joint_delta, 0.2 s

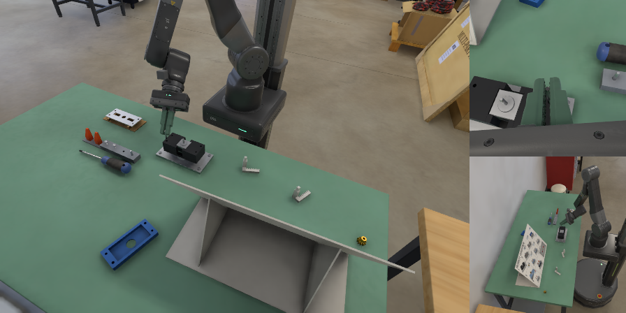R joints 44 36 121 96 46 30, 406 -106 100, 74 28 -61, 35 -94 0, 4. Torso joints 506. Base. Camera 852 330 612, -64 -28 -71, -46 88 7

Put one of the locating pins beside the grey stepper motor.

R500501501502500498496 B500500500
